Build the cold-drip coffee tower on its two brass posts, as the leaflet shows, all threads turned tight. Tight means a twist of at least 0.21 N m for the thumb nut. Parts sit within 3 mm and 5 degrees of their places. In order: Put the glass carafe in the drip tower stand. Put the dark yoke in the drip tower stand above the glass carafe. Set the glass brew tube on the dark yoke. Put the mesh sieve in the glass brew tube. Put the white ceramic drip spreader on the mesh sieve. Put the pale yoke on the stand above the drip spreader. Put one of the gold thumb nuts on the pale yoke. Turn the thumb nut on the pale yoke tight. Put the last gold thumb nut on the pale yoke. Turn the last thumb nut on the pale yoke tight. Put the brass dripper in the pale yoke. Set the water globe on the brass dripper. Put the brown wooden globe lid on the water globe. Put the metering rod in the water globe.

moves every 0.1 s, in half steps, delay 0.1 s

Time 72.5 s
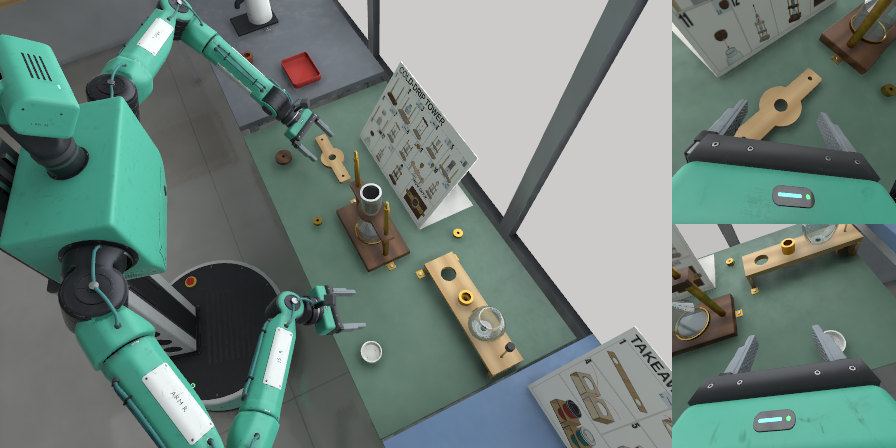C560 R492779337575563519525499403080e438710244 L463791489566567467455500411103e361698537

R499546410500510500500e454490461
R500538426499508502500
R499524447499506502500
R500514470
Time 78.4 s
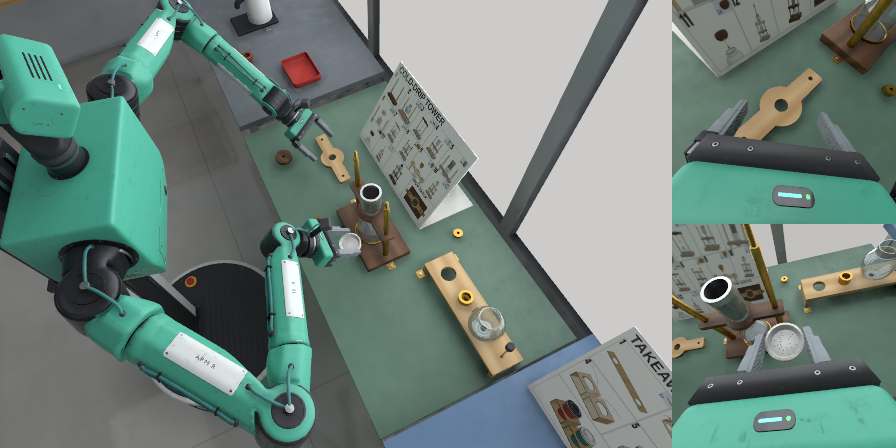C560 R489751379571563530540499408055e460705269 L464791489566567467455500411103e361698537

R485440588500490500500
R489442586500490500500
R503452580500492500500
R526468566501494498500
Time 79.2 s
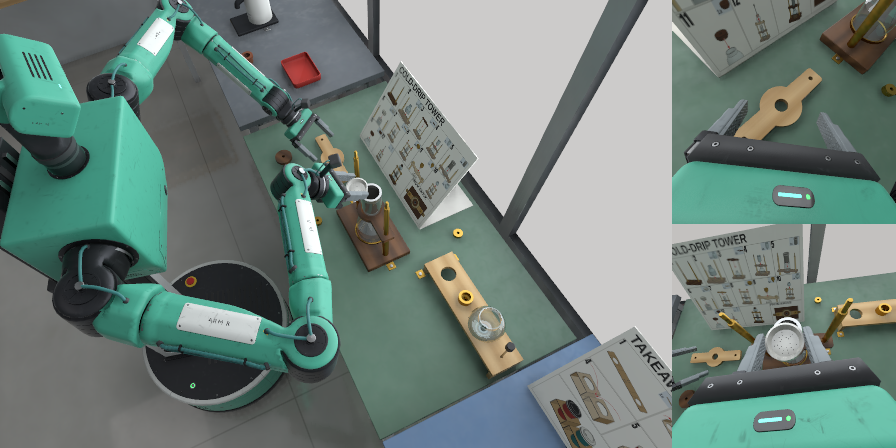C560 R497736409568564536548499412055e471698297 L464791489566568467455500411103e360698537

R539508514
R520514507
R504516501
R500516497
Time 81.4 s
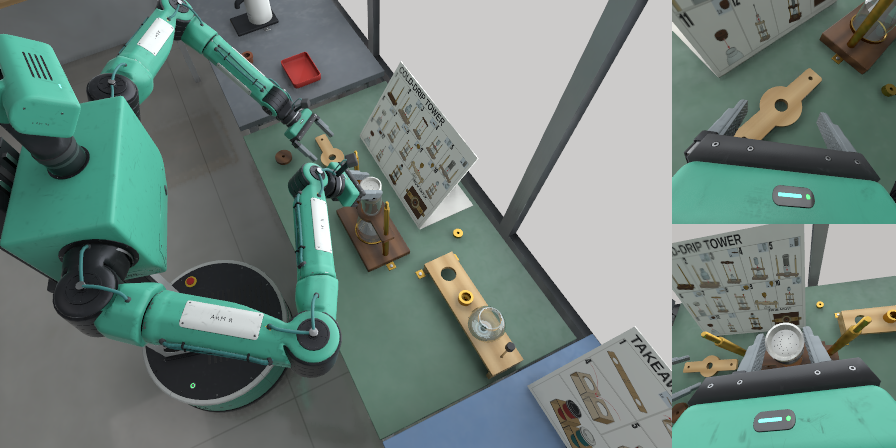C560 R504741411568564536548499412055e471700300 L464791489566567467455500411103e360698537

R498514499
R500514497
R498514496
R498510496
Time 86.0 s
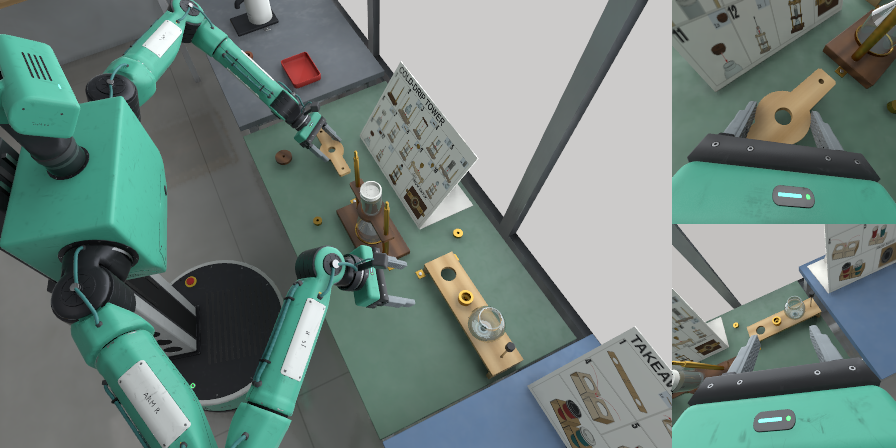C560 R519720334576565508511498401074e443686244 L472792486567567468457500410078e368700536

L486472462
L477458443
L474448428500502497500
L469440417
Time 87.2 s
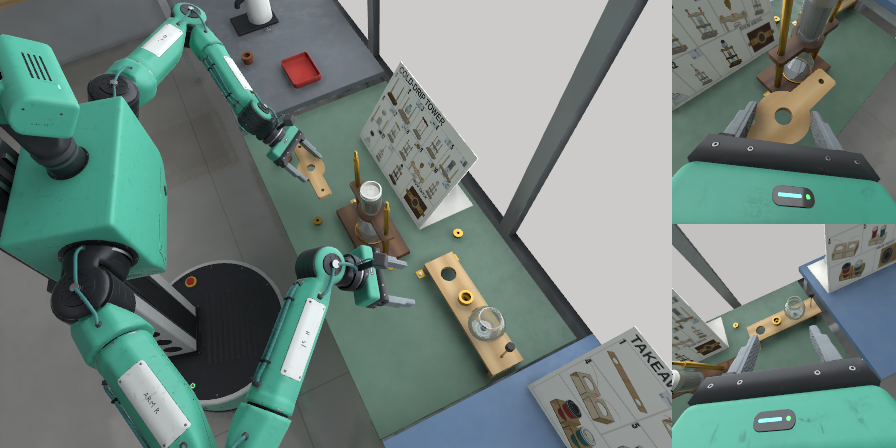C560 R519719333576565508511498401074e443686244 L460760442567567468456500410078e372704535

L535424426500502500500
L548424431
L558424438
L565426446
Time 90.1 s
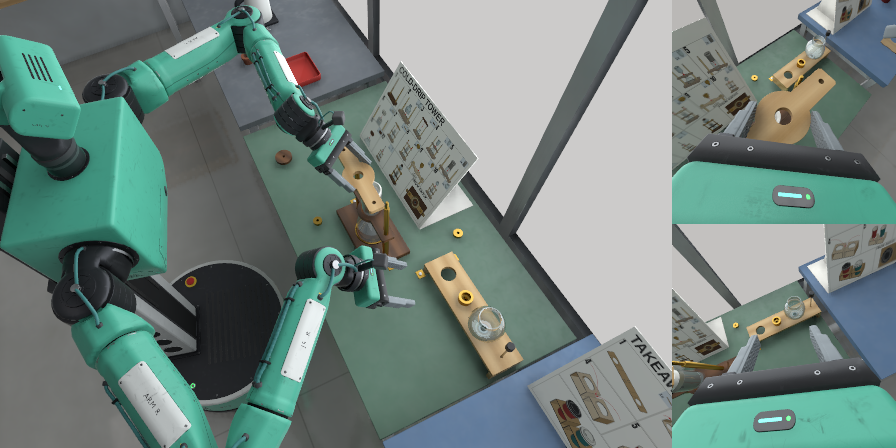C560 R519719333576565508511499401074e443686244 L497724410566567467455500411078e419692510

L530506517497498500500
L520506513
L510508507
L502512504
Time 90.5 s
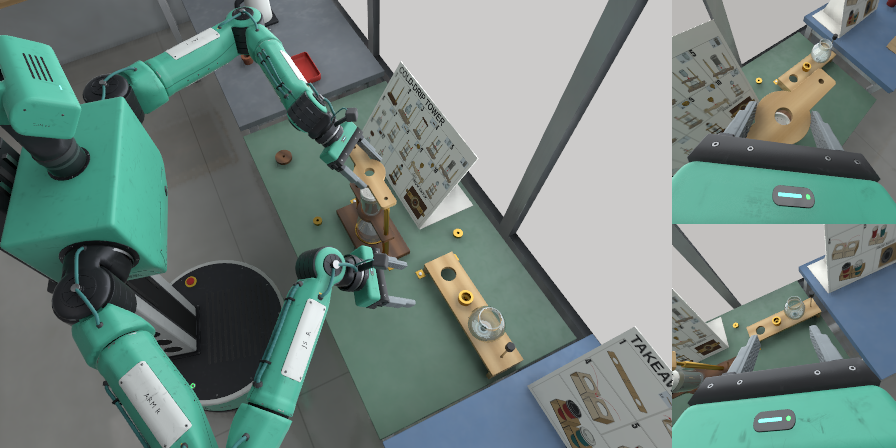C560 R519720333576565508511499401074e443686244 L503726413566567467456499410078e419693510

L497514500
L497516500
L497518500
L497516500
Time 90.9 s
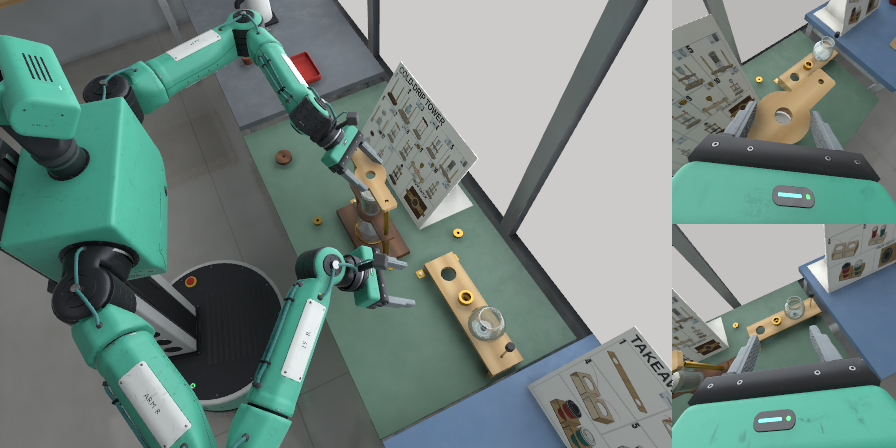C560 R519720333576565508511499401074e443686244 L503730413566567467456499410078e419695510

L497514500
L497514500
L497512500
L497508500
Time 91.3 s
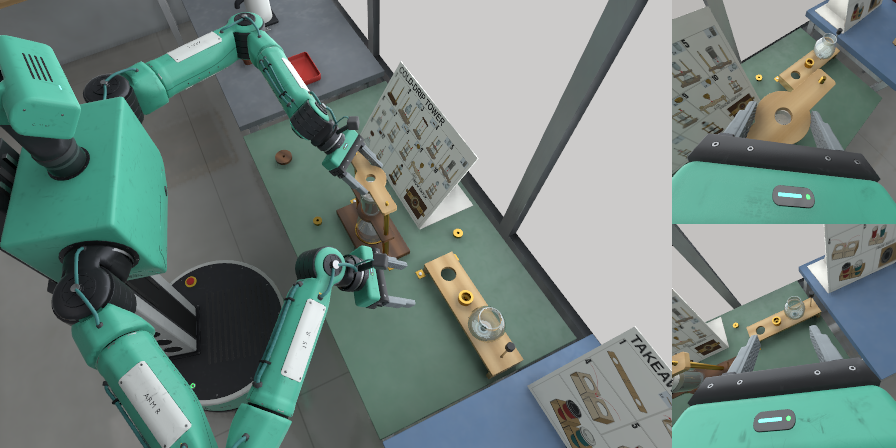C560 R519720333576565508511499401074e443686244 L503733413566567467456499410078e419697510

hold
hold
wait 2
L496500502500500500520
hold
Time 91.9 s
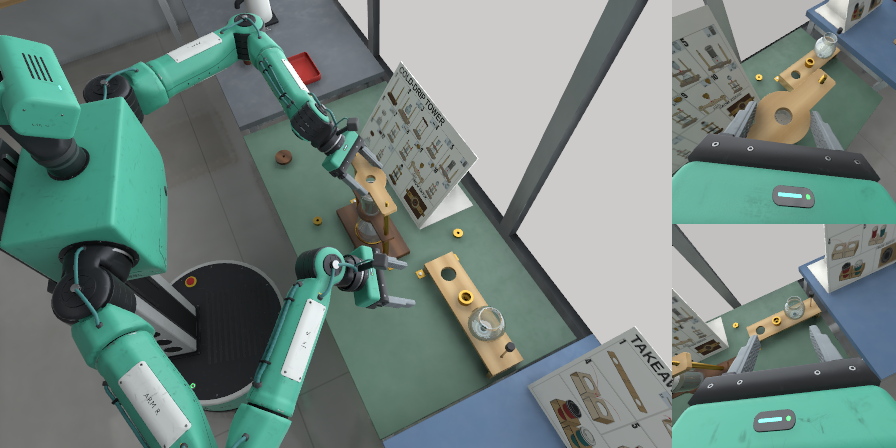C560 R519720333576565508511499401074e443686244 L503734413566567467456499410078e419697510

hold
hold
L493488502
L483470510
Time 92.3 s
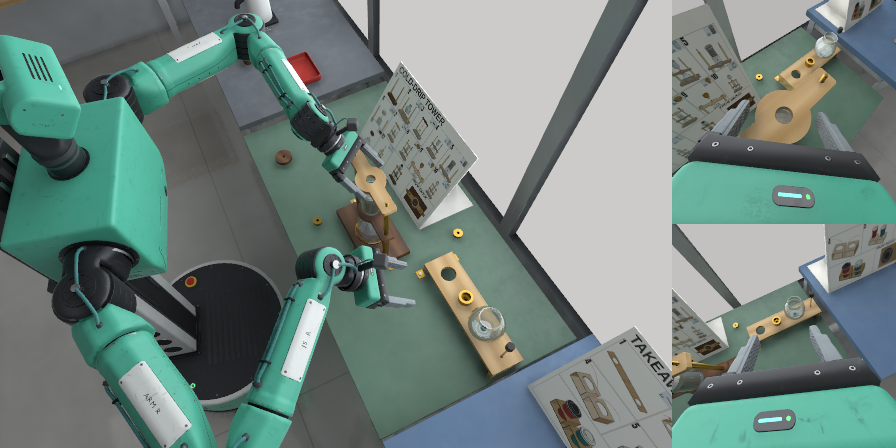C560 R519720333576565508511499401074e443686244 L503734413566567467456499410098e419698510

L467454511499494504500
L452448504499484512500
L445456497498478516500
L444470488496472519500
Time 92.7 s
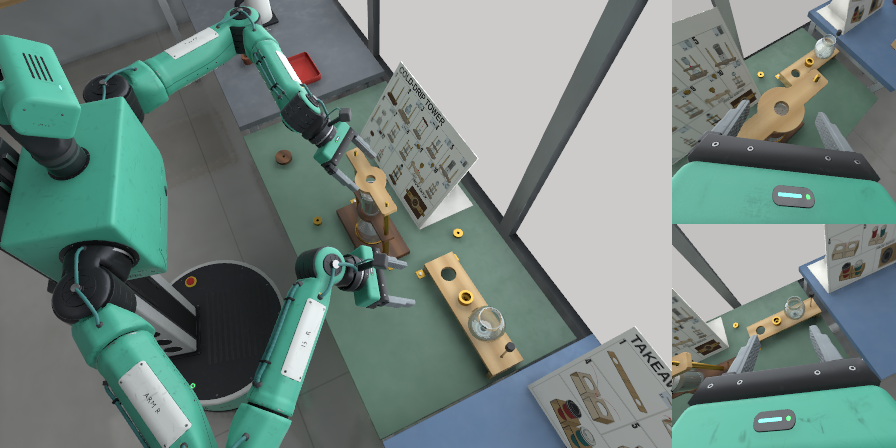C560 R519719333576565508511498401074e443686244 L497726414566569470461497408098e417693512

L447482484496470522500
L450490483496470522500
L450498488496470522500
L450506490496470522500
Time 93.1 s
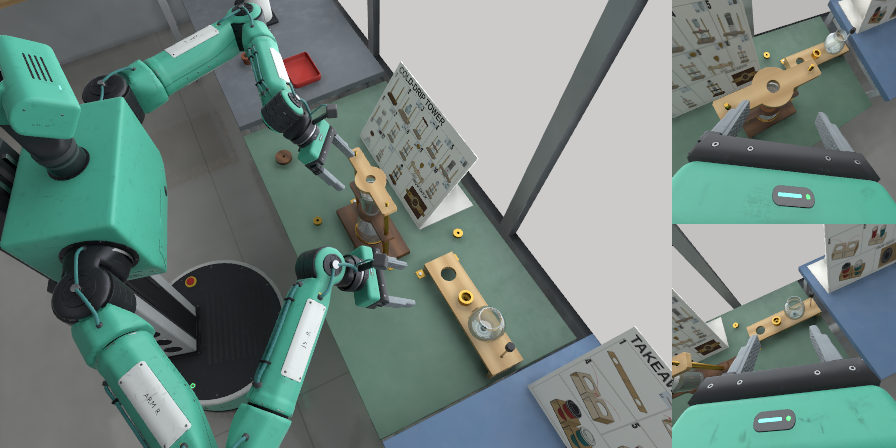C560 R519720333576565508511499401074e443686244 L486722411560578481482490402098e422689508

L454522496496470522500
L457540501496470522500
L461560506496470522500
L463576510496470522500
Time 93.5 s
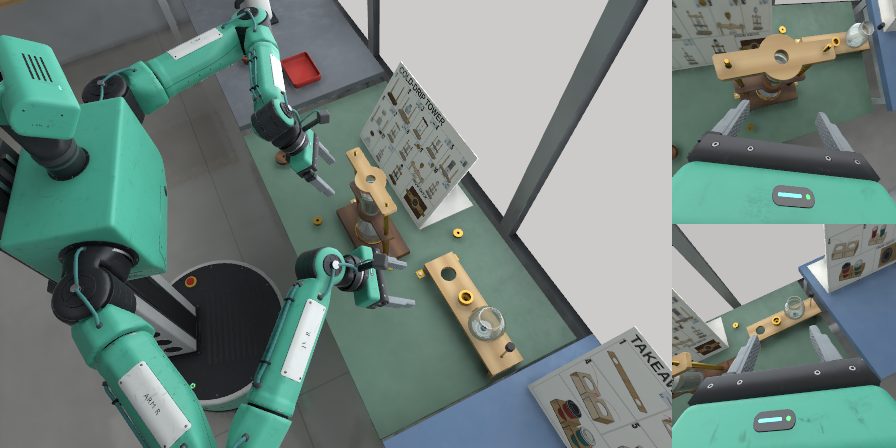C560 R519720333576565508511499401074e443686244 L476726410550586491506486401098e426690504

L465584514496470522500
L465586517496470522500
L470588517495470521460
L471592519495470521460
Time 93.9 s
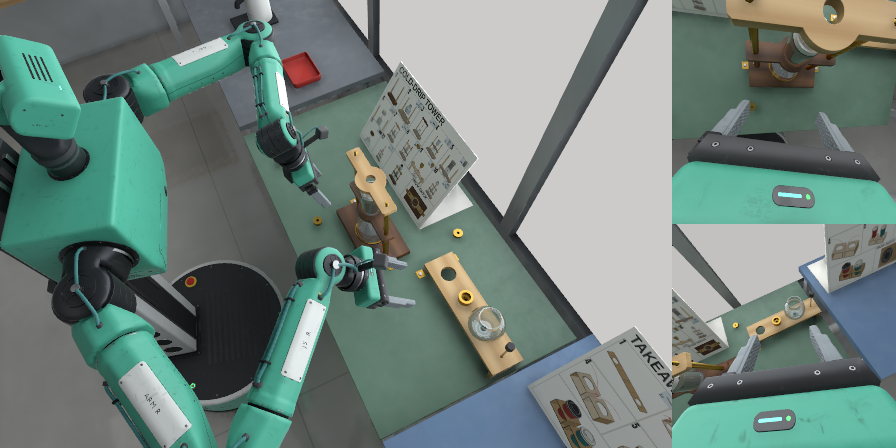C560 R519720333576565508511499401074e443686244 L469744412536593497530486406098e426699503

L473592520496470522464e486546502
L473596523496470522500e483546503
L477598525496470522500
L478600526496470522500
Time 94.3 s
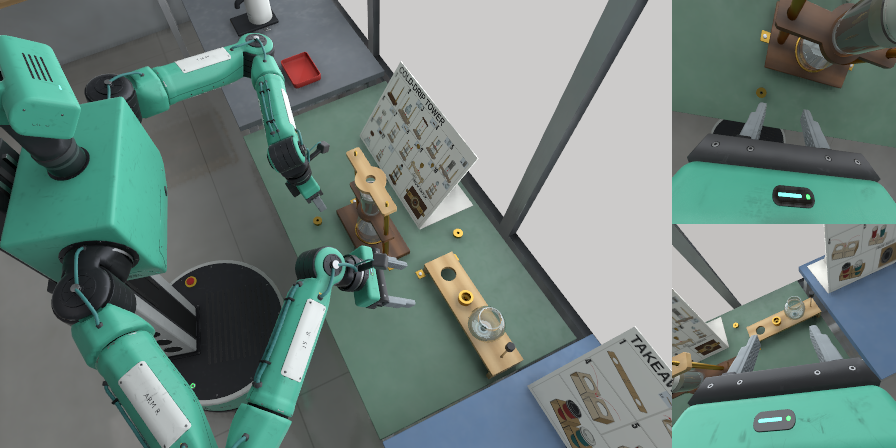C560 R519720333576565508511499401074e443686244 L464764417521598501552489416051e422709503

L481596526496470519500
L482590524496472519500
L486572519497478515500
L490552513497484510500
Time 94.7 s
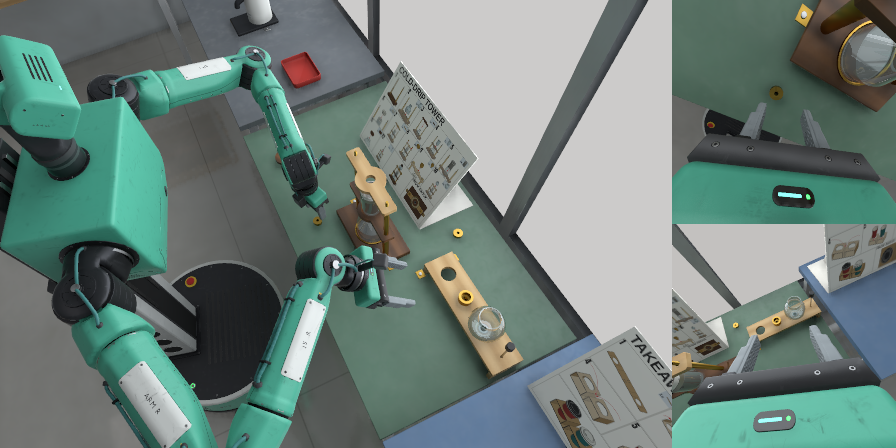C560 R519719333576565508511499401074e443686244 L460785422506600501571496429051e417720504

L494528508498492506500
L495510504
hold
L497498500500500500500
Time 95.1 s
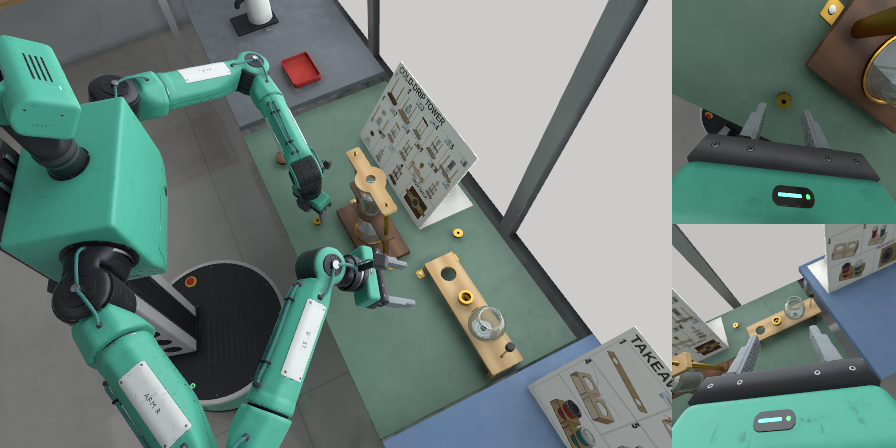C560 R519720333576565508511499401074e443686244 L459792424500600499576499435051e415724504

hold
L500498500
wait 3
L499516502501500498500
L499534502
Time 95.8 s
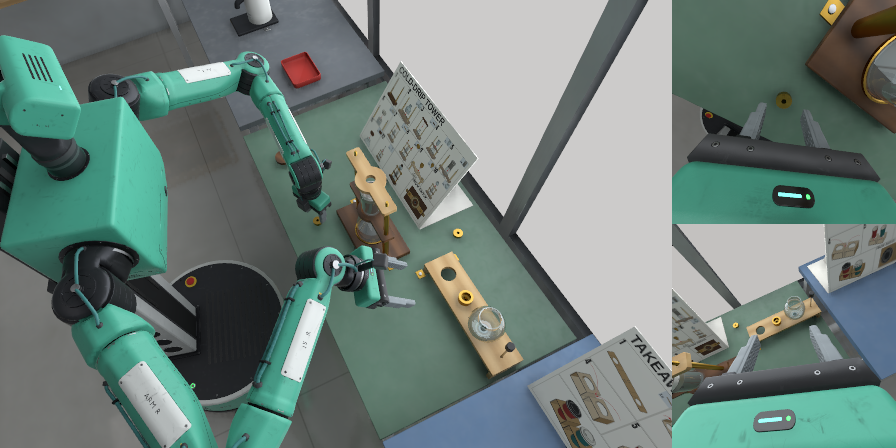C560 R519720333576565508511499401074e443686244 L459792424500600499576500435051e415724504

L499540502
L499536502
L497532500
L499524502
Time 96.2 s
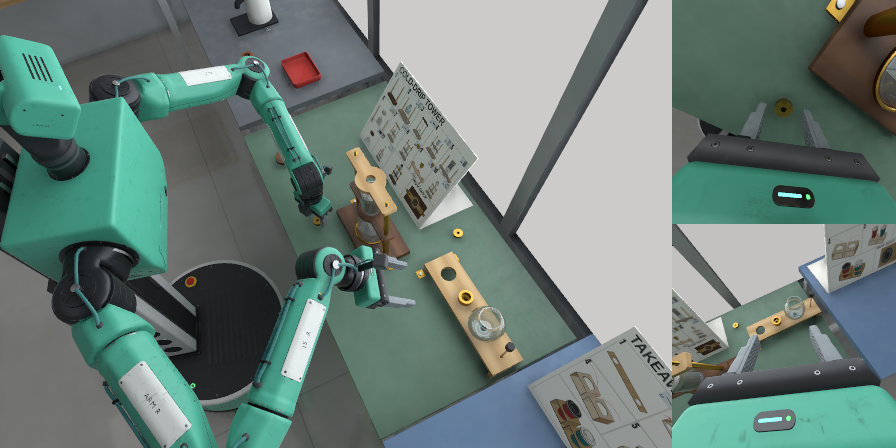C560 R519720333576565508511499401074e443686244 L459800424500600500576500435051e414727503

L499514502
hold
hold
L498498499501500498466
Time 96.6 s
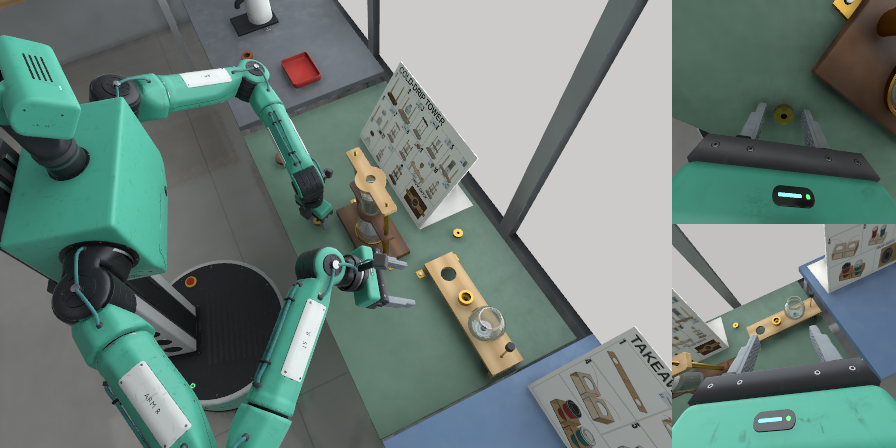C560 R519720333576565508511499401074e443686244 L459804424501600500576500435051e414729502

hold
L497498500500500500500
hold
L499496502
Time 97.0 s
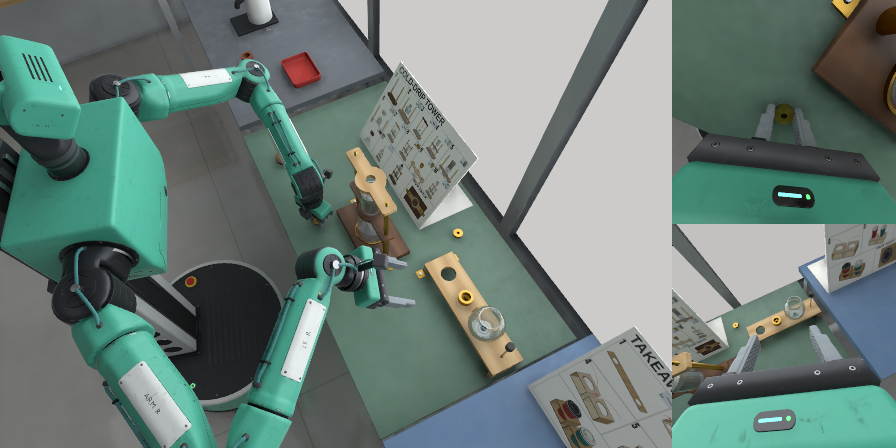C560 R519720333576565508511499401074e443686244 L459804424501600500576500435026e414729502

L499486502
L499474502
L498464499
L498458499
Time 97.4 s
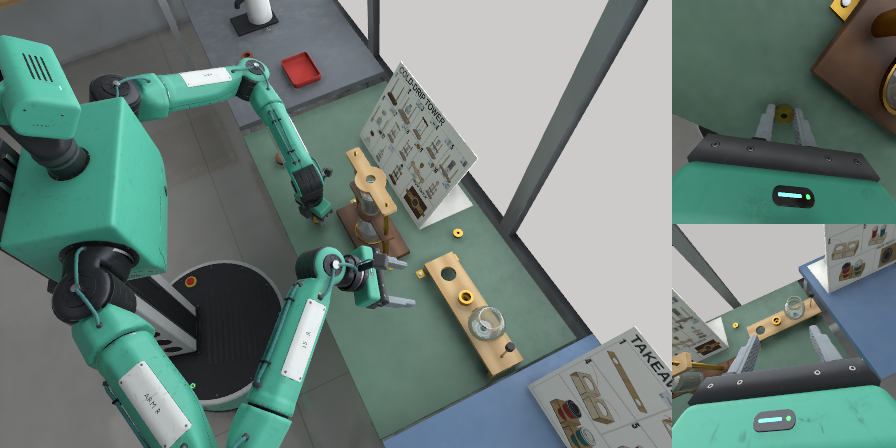C560 R519720333576565508511499401074e443686244 L459801424501600500576500435026e414728502

L499458502e509476504
L499464502
L499478502
hold
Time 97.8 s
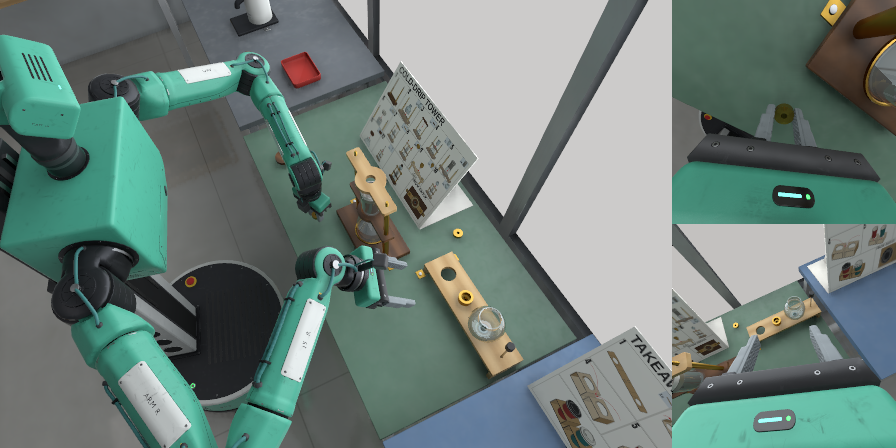C560 R519719333576565508511499401074e443686244 L459793424501600500576499435026e415724504

hold
hold
hold
L499478502500494500500
L500454500500486500500
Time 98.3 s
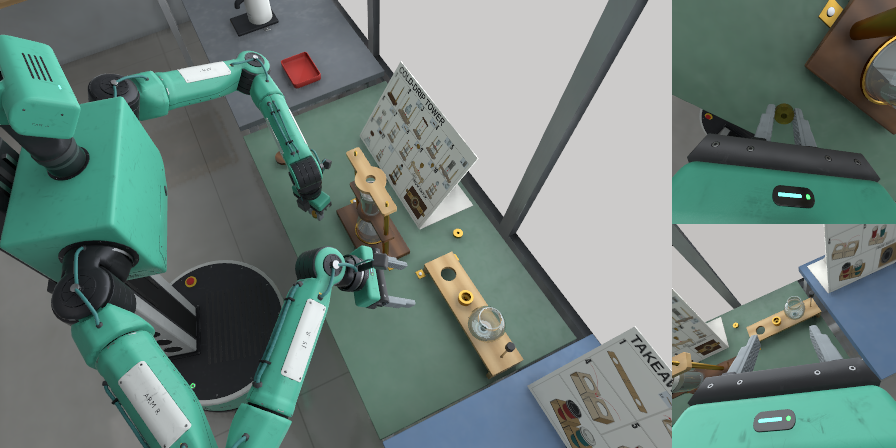C560 R519720333576565508511499401074e443686244 L459792424501600500576500435026e415723504

L503428502500480500500
L508410503500476500500
L510398503500474500500
L515392503500472500500
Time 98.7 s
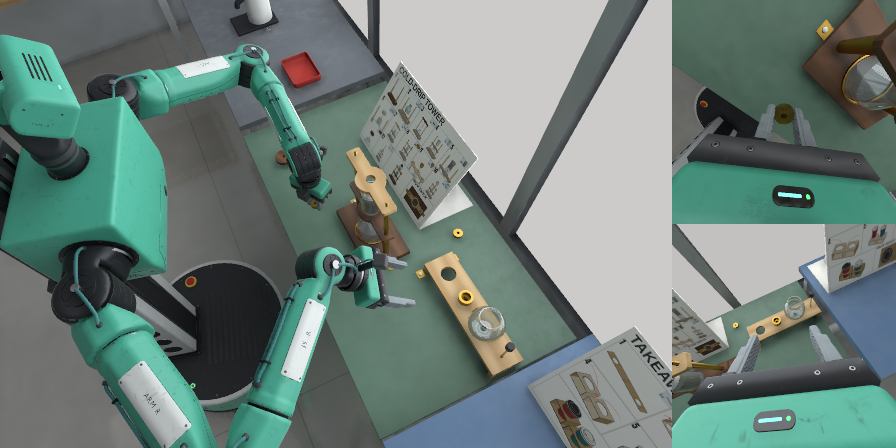C560 R519720333576565508511499401074e443686244 L461776424501600500585499448026e416718505

L520392507502472501500
L524394508502474501500
L531394508500476500500e524446495
L536394509500478500500
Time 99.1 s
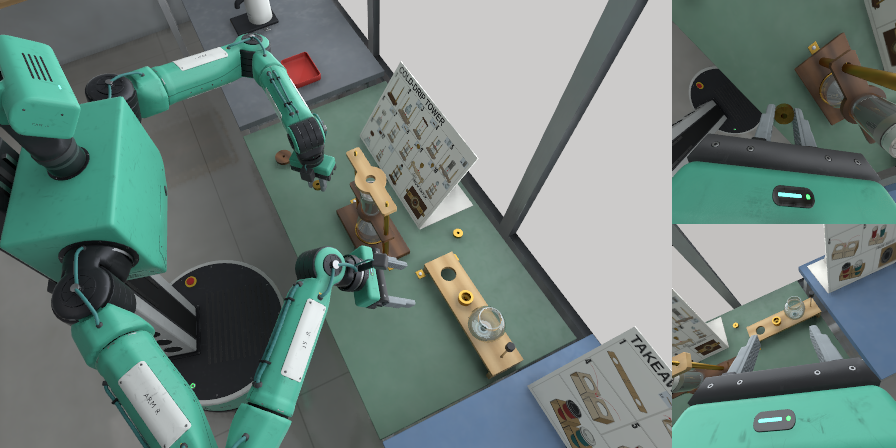C560 R519720333576565508511499401074e443686244 L466753425501600501594500466026e420709505

L537396510500478500500
L539400511500478500500e520432493
L545404513500474500500e520422490
L551416515501470498500e518438486
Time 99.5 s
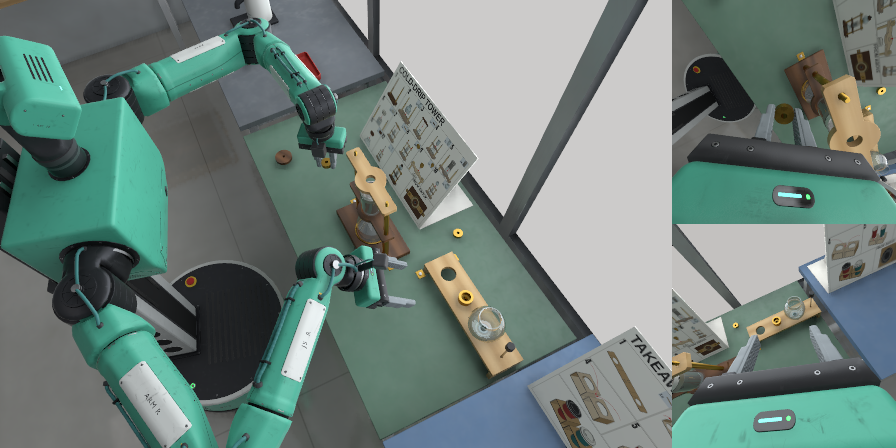C560 R519720333576565508511498401074e443686244 L474732428500600501598500481026e425696504

L557442520501466498500e517462483
Re504502501 L561470522500466500500e514480481
L553488519500470500500
L541496515500474497500
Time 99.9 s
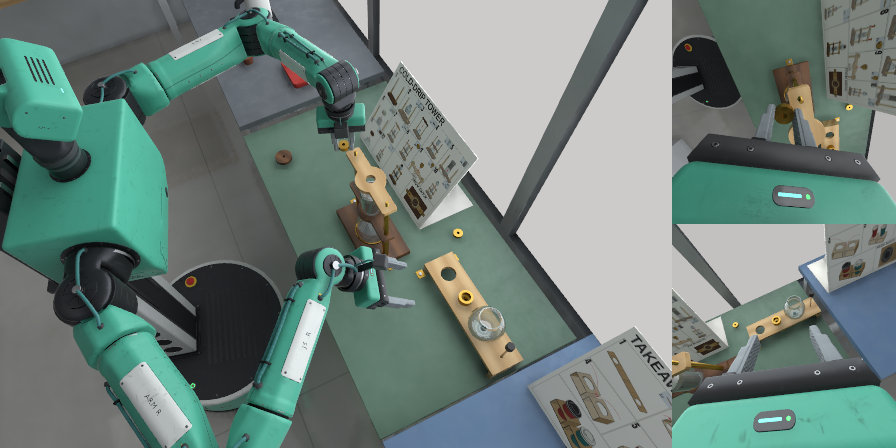C560 R519719333576565508511499401074e443687244 L487721431500600501600500506026e428687501

L522512511500484497500
L511516506501492498500
L503520502
L500518500
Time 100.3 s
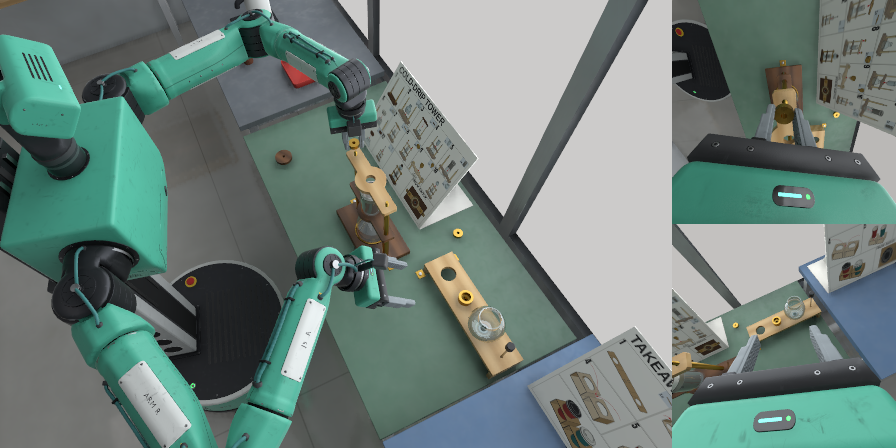C560 R519720333576565508511499401074e443686244 L492724433501600501599499516026e430687499

hold
L496502502
hold
hold
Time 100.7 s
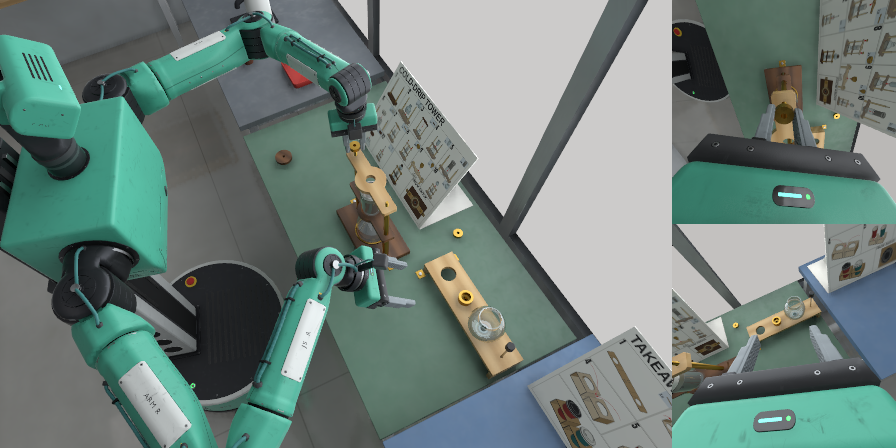C560 R519720333576565508511499401074e443686244 L492726433501600501599499516026e430688499

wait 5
L498504499497500500500
L498510499
L499514502498500499500
L499514502
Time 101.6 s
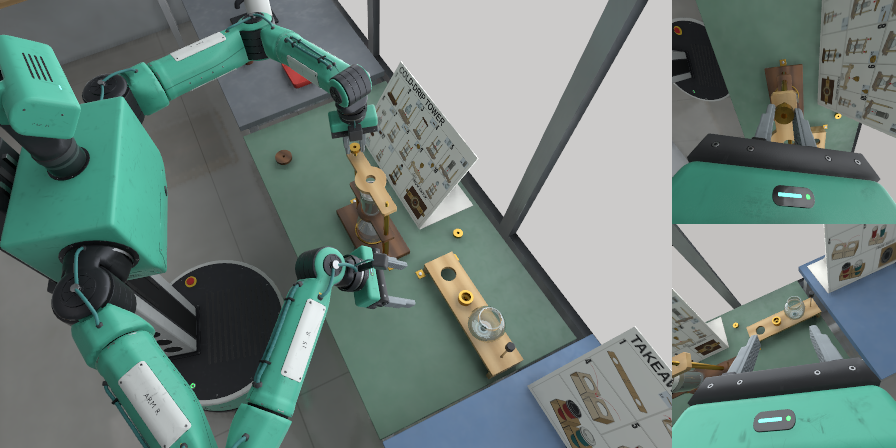C560 R519720333576565508511499401074e443686244 L492728433500600500599500516026e429689499

L497516500
L497516500
L497510500
L496502499500506500500
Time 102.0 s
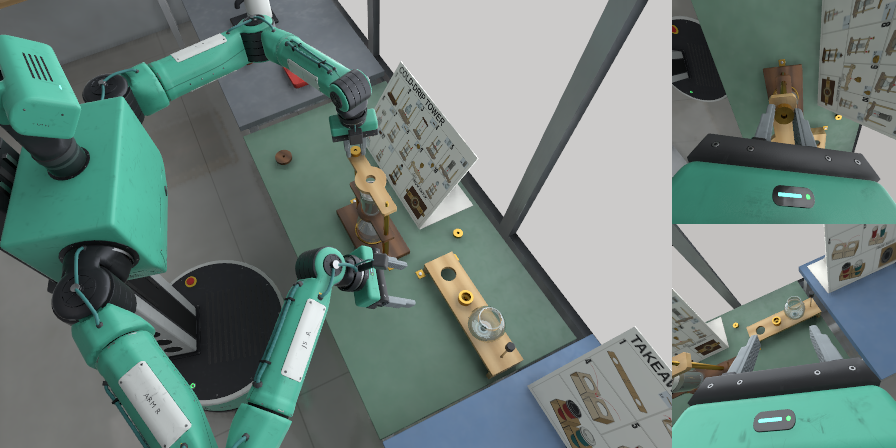C560 R519720333576565508511499401074e443686244 L492731433501600500599499516026e429691500

L496502499500544500500
L496502499500584500500
L496502499500604500500e499498502
L496502499500610500500
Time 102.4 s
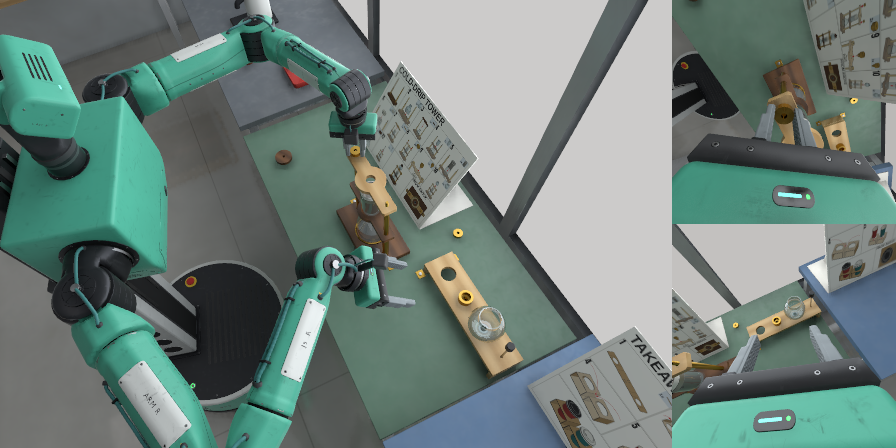C560 R519720333576565508511499401074e443686244 L492731433501600500597499477026e429691500

L497502500501610498500
L497502500501608498500
L497502500500608500500e499496502
L497502500500610500500
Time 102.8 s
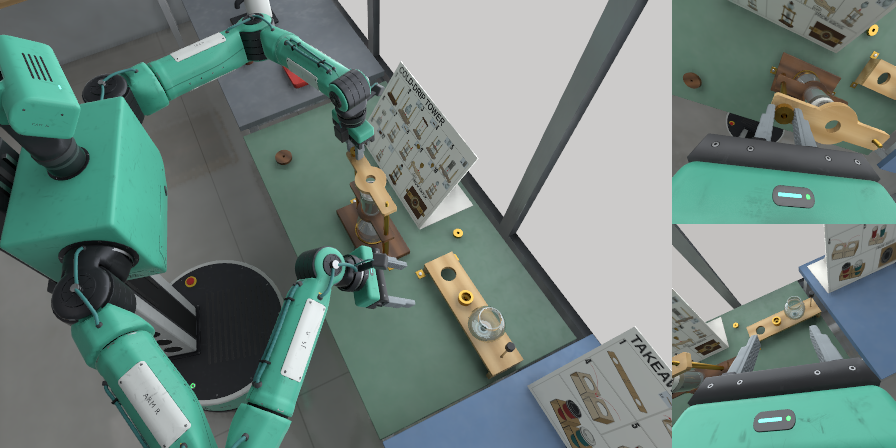C560 R519719333576565508511499401074e443686244 L492731433501600500552499415026e429691500

L497502500498610499500
L497502500498608499500
L497502500500608500500e499496502
L497502500500602500500
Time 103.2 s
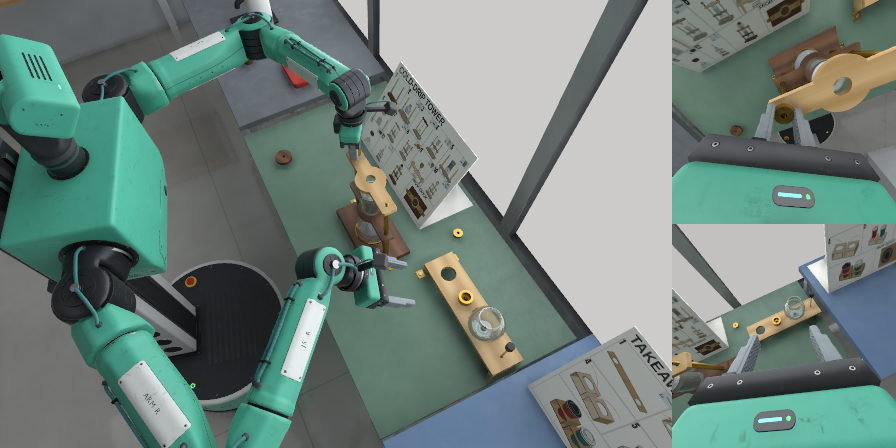C560 R519720333576565508511499401074e443686244 L492731433501600499476499403026e428690500

L498500499500566500500
L498500499498526499500
hold
hold
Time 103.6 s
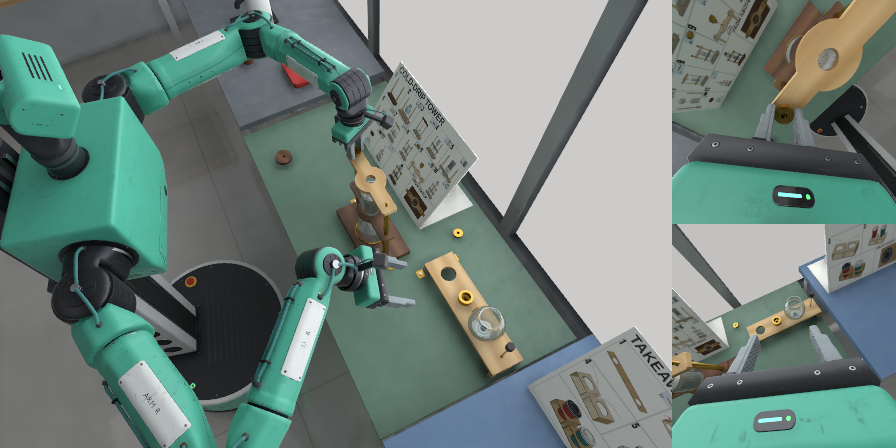C560 R519719333576565508511498401074e443686244 L492731433501600498441499420026e428689501

L498500499500502500513
L498500499500494500500
L497498498500454500500
L497496500498412499500
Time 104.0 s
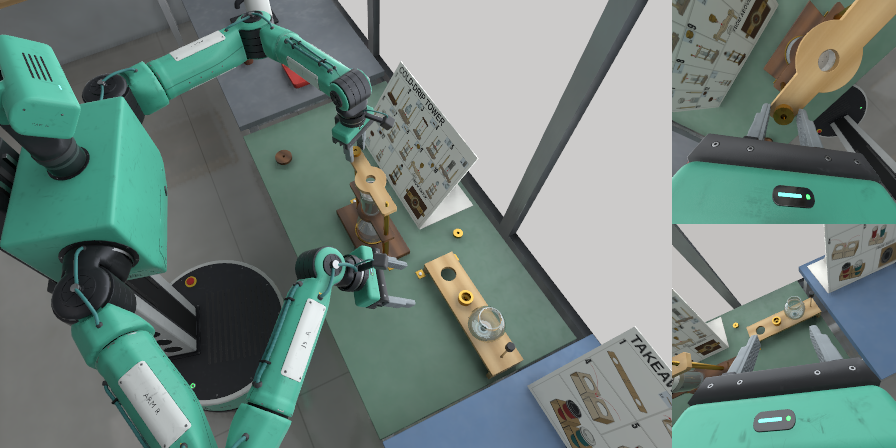C560 R519720333576565508511499401074e443686244 L492731433501600499445499417039e428689500

L497496500498392499500e501504498
L496498502499388502500
L497498500499386502500e502500497
L497500500500388500500
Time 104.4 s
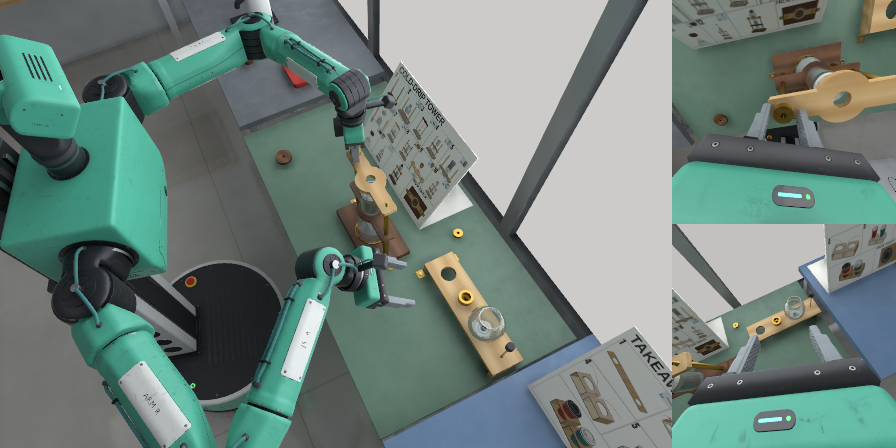C560 R519719333576565508511499401074e443686244 L492731433501600499519498402039e428690500

L497498500500388500500
L497498500500386500500e505504494
L499498502499388502500
L499498502499388502500
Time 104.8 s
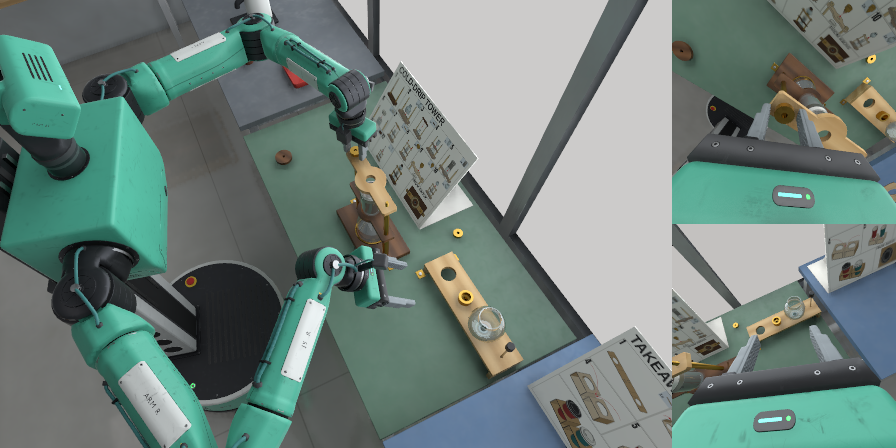C560 R519720333576565508511499401074e443686244 L492731433502600500585499448039e429690500

L497498500500386500500e504502495
L497500500500386500500
L497498500500388500500
L499498502499388502500e505502494
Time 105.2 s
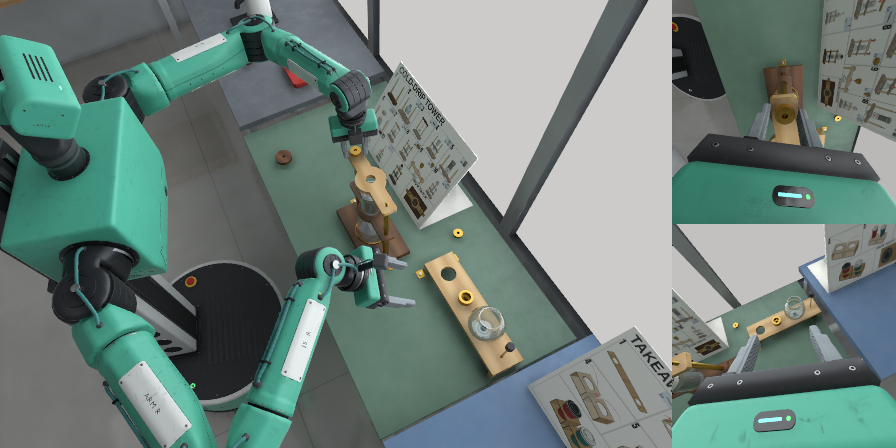C560 R519720333576565508511499401074e443686244 L492731433501600500596499528039e429691500

L497498500499388502500
L497498500500386500500
L497500500500386500500
L499498502498388499500e502504497
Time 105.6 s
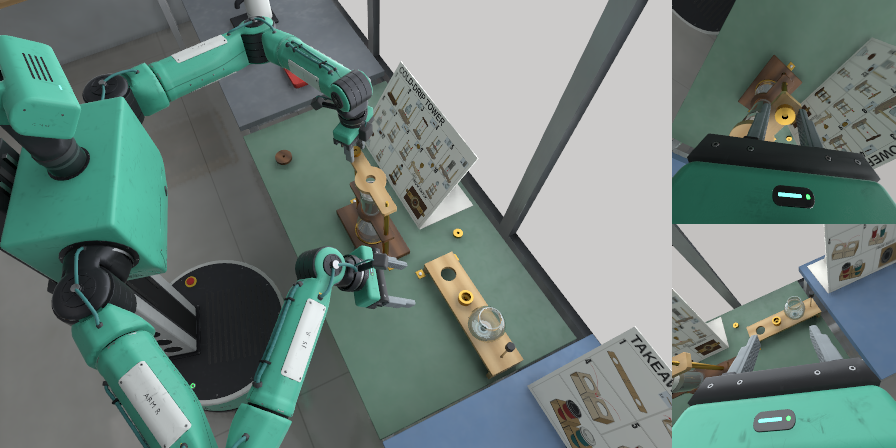C560 R519720333576565508511499401074e443686244 L492731433500600500545500589039e429692499

L499498502498388499500
L499498502499386502500
L497498500499386502500
L497500500500386500500e502504497
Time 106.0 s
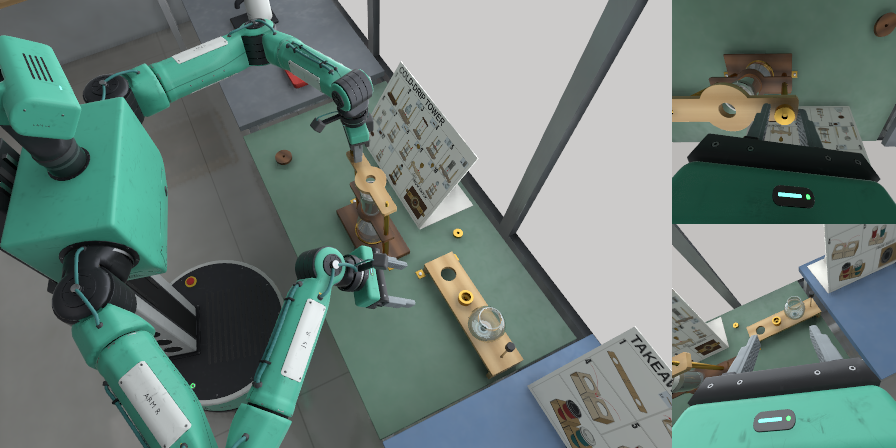C560 R519719333576565508511499401074e443686244 L492731433499600499464500593039e429694499

L496500502500388500500
L496498502498388499500
L496498502498388499500
L498498503499388502500e498508499
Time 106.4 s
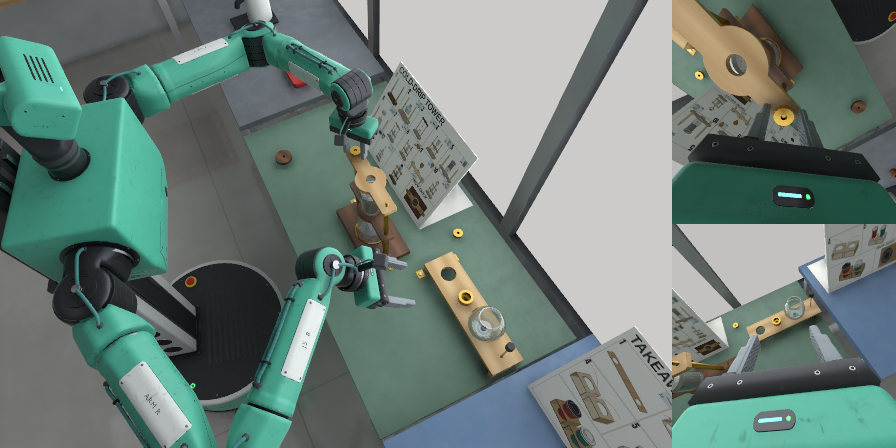C560 R519719333576565508511499401074e443686244 L492731433500600499407501537039e429695499

L499498502499388502500
L498498499500394500500
L496500499500432500500e501504498
L497498500500476500500
